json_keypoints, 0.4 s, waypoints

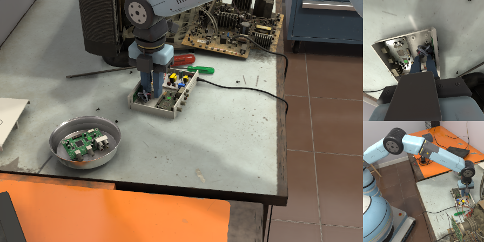R 369 -826 779, 0 0 -100, 50 -87 0, 18. Camera 985 89 1547, -48 -62 -62, -79 61 0
{"arm": {"points": [369.7, -826.1, 898.5, 359.9, -809.5, 778.6, 379.0, -842.4, 778.5]}}

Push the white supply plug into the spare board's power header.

{"arm": {"points": [369.3, -826.5, 896.7, 364.1, -817.8, 776.8, 374.0, -835.2, 776.7]}}
